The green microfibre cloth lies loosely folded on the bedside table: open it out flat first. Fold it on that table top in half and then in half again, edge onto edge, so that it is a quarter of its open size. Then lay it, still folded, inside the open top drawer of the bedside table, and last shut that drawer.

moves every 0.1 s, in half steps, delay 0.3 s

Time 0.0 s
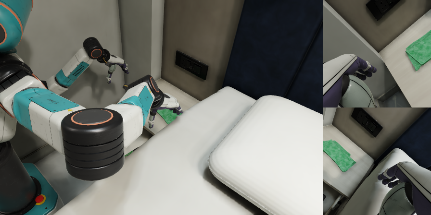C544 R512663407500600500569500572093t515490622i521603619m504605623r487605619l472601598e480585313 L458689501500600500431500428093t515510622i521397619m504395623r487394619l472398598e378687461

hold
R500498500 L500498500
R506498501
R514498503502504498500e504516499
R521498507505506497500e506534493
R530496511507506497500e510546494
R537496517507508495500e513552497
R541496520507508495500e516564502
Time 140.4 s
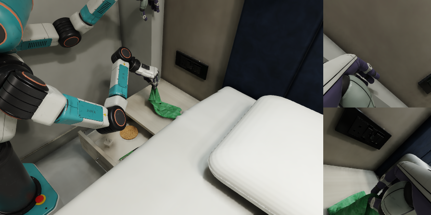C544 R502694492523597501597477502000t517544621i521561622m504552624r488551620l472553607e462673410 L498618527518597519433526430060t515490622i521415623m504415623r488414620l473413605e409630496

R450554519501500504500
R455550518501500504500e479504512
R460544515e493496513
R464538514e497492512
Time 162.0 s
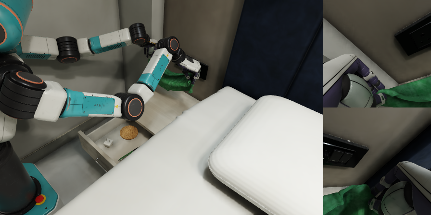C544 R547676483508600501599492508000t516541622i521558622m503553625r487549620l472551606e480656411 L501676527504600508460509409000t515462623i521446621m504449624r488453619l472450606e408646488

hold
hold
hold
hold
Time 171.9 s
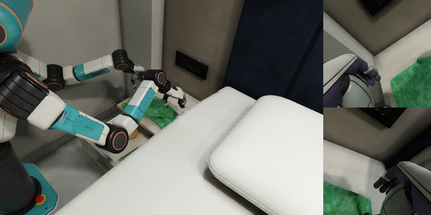C544 R528707471500600500595500531051t515515622i521580623m504580623r487580620l472582606e466679393 L483704508500600500445500417050t515485622i521420623m504420623r487419620l472418606e389675476

R503514497i500496500m500495500r500495500l500497501 L509516504t500495500m500505500l500504501
R505524497500496498500i500495500m500495500r500495500 L517528508i500505500m500504500r500505500l500502500
R507532497500494498500i500496500r500497500l500497500 L524536512l501503500
R510538494500492500500t499501500 L528542513t500498500e520486501
R508538494500492500500t499500500 L530544513502500498500i500503500m500502500e522482501
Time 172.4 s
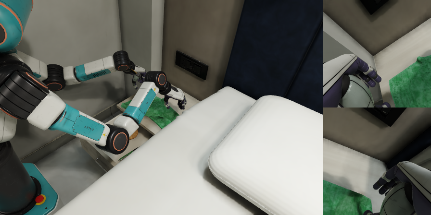C544 R529709471500600500595500533042t516519622i521577623m504576623r487576620l472579607e467678392 L485707508500600500445500417041t515480622i521425623m504425623r487424620l472422607e390675476

R508538494500492498500t500505499i500497500m500498500 L528546513t500501500i500501500m500501500e523480505
R507538495500494498500t500502500i500499500m501500500 L524542510t500499500i500499500l500502500e523476509
R505536495500496500500t500502500i500501500m500501500l500501500 L517536508i500499500e518478510
R502528498502496500500m500501500 L511530507e514482509
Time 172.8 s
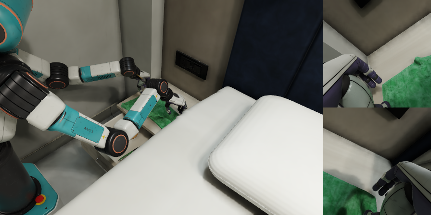C544 R531718470500600500592500538038t515520622i521573623m504573623r487574620l472576607e466679390 L491717511500600500445500417036t515479622i521428623m504427623r487426620l473425607e394672476

R502524498i500501500 L505526503e509490506
R500520500 L502520500e503494503
R500512500 L500512500e501494504
R500506500 L500506500e501496504
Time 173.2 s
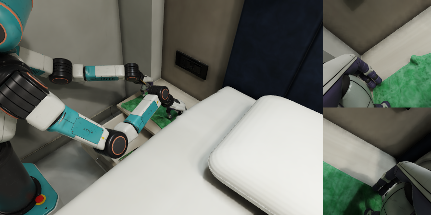C544 R532725469500600501591499541036t515522622i521573623m504573623r487574620l472577607e466680388 L494725513500600501445500417036t515478622i521427623m504427623r487426620l473427607e399667477

R500502500 Le500498502
L500502500
Lm500499500
hold
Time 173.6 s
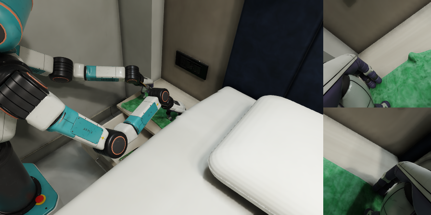C544 R532728470501600501591499541036t515522622i521573623m504573623r487574620l472577607e465680388 L494728513500600501445501417036t515478622i521427623m504427623r487426620l473427607e400666478

Rt500502500i500497500m500498500r500497500l501492501 Lt500497500i500503500m500503500r500504500l500506501
Rt500505500i500494500m500495500r500495500l501489501 Lt500495500i500506500m500505500r500506500l500509501
Ri500494500r500495500l500491500 Lr500507500
Rt500505500i500494500m500495500r500494500l500497500 Lt500495500i500506500m500505500r500507499l500500499
Rt500504500i500494500m500495500r500494500 Lt500495500i500506500m500505500r500507499l500498500
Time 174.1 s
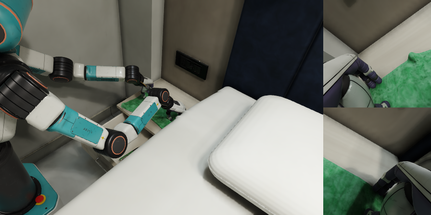C544 R532728470500600501591499541033t515523622i521571623m504571623r487571620l472571608e465680388 L495728513500600500445501417032t515477622i521430623m504429623r487429620l472431608e400666478

Rt500504500i500494499m500495500r500494500l500497500 Li500506499m500505500r500506500l500502500
Rt500505500i500494499m500495500r500494500l500495500 Lt500495500i500506499m500505500r500505500l500505500
Rt500505500m500495500r500494500l500494500 Lt500495500m500505500r500504500l500499500
Rt500505500m500495500r500494500l500495500 Lt500495500m500505500r500505500l500501500
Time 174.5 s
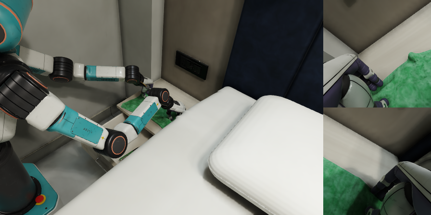C544 R532728470500600501591499541022t515527622i521563623m504565623r487564620l472567608e465680388 L495728513500600500445501417021t515472622i521437623m504436623r487438619l472433608e400666478

Rt500505500i500498500m500495500r500494500l500494500 Lt500495500i500502500m500505500r500505500l500503500
Rt500506500i500496499m500495500r500494500l500494499 Lt500495500i500504499m500505500r500505500l500509499
Rt500506500m500495500r500494500l500494499 Lt500495500i500504499m500505500r500505500l500509499
Rt500506500i500496499m500495500r500494500 Lt500494500i500504499m500505500r500505500l500507499
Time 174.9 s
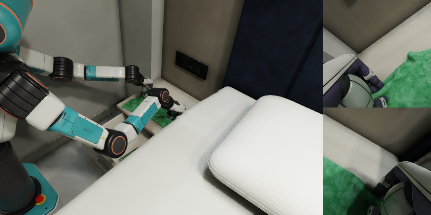C544 R532728470500600501591499541013t515531622i521559622m504559623r487557620l472560608e465680388 L495728513500600500445501417011t515467622i521441622m504441623r487444619l472436608e400666478

Rt500506500m500495500r500495500l500499500 Lt500494500m500505500r500505500l500503500
Rt500506500m500495500 Lt500494499i500503499m500505500r500504500
Rt500507499i500497499m500495500l501499500 Lt500497499i500504499m500506500l500502500
Rt500502499i500496499m500495499l501496499 Lt500498499l500505499
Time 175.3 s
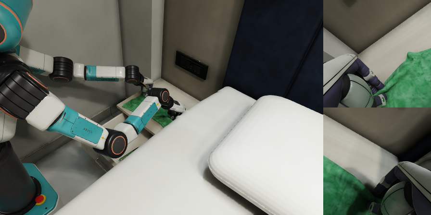C544 R532728470500600501591499541002t515537623i521555621m504553623r487549620l472554607e465680388 L495727513501600500445501417002t515463623i521445621m504447623r487450619l472445607e400666478

Li500503499
Ri500497499 Li500505499
R498504498t500503499i500496499l500499500 Li500505499
Ri500495498m500497499 Lt499495498i499501499
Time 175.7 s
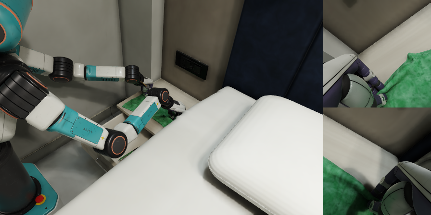C544 R532727470501600501591499541000t515537623i521554621m504551624r487548620l473551606e465680388 L495727513501600501445501417001t516464623i522446621m504450624r487452619l472449606e400666478

Rt500505499i500499500 Lt500490497i499503499m501504498
Rt500510497i499497499m500496498 Lt501485495i499505498m501505497
Rt501514495i499494498m501495498 Lt501483494i499507498m501506497
Rt501515494i499493497m501494497
Rt501515494
hold
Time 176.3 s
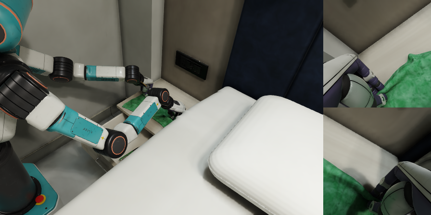C544 R532727470501600501591499541000t515537623i521553621m503550624r487548620l473550606e465680388 L495727513501600501445501417000t516463623i521446621m504450624r487452619l472450606e400666478

hold
hold
Re492504506
Re480508514
Re473510519
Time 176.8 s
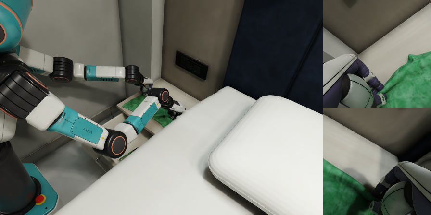C544 R532728470501600501591499541000t515538623i521553620m504550624r487548620l473550606e465680388 L495727513501600501445501417000t516463623i521447621m504450624r487452619l472450606e400666478

hold
hold
hold
hold
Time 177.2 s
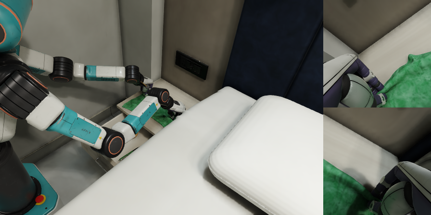C544 R532728470500600501591499541000t515538622i521553620m504550624r487548620l473550606e461682391 L495727513501600501445501417000t516463623i521447621m504450624r487452619l472450606e400665478

Le498510491
Le500516482
L498502500e502516474
Le503514470
Le504512474
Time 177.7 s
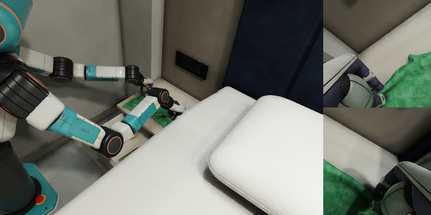C544 R532728470501600501591499541000t515538622i521553620m504550624r487548620l473550606e461682391 L495727513501600501445501417000t516463623i521447621m504450624r487452619l472450606e400666478

hold
hold
R500502498 L498502500
R500496498 L496494499
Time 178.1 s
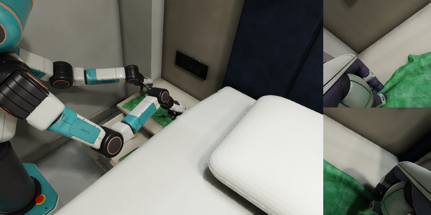C544 R532728470501600501591499541000t515538622i521553620m504550624r487548620l473550606e461682391 L495727513501600500445501417000t516463623i521447621m504450624r487452619l472450606e401669472

R503486497e508496494 L494484501e487502511
R503468497e512494492 L490468500e481502522
R501452496500502500500 L486452497e477500530
R496444491500508500500 L479444491500496500500e473502531
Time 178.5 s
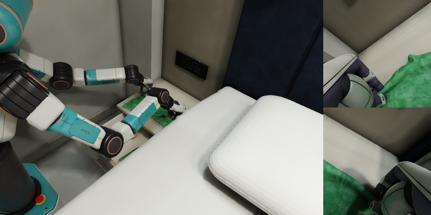C544 R532727469500600501591499541000t515538622i521553620m504550624r487548620l473550606e462682391 L494727513500600500445500417000t516463623i521447621m504450624r487452619l472450606e399670473

R493438484500516500500 L473440484500494500500e473506520
R487436477498520500500e503500495 L466438478500492502500e473512510
R481434473498524502500e506500493 L461434475498488502500e478512505
R480434469500526500500 L459434472500488500500e481512504
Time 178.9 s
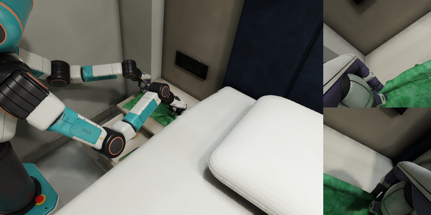C544 R532718469501600501592499539000t515538622i521553620m504550624r487548620l473550606e463681390 L491718512501600501446501416000t516463623i521447621m504450624r487452619l472450606e395670478

R477432466500524498500 L460432470502488500500
R472434463498520498500 L460434470502490500500
R470436460498516498500 L460436468502490500500
R470440460498512498500 L462440469502490500500
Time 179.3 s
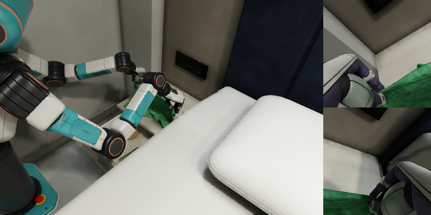C544 R527702462501600501598499520000t516538623i521553620m504550624r487548620l473550606e463682389 L483702505501600501453501412000t516463623i521447621m504450624r487452619l472450606e389673479

R472444463498510498500 L466442470502492500500
R477450466e496502501 L469450474
R480458471498504500500e495502503 L472458479502498502500
R486470478 L480470487
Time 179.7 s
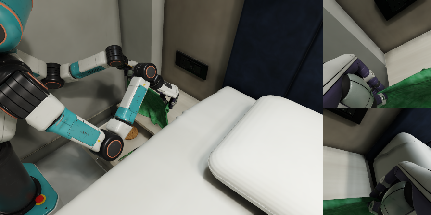C544 R520689455503600501599497510000t516538623i521553620m504550624r487548620l473550606e461683388 L475688497502600502459503409000t516463623i521447621m504450624r487452619l472450606e388675478

R493480486 L487480493
R500490492 L492488498
hold
R503498497
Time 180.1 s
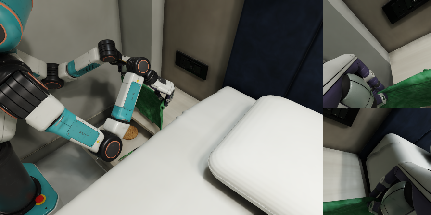C544 R515681450503600501600497508000t516538623i521553620m504550624r487548620l473550606e461683388 L470680492502600503459503409000t517463623i521447621m504451624r487452619l472450606e388675478

hold
hold
hold
hold
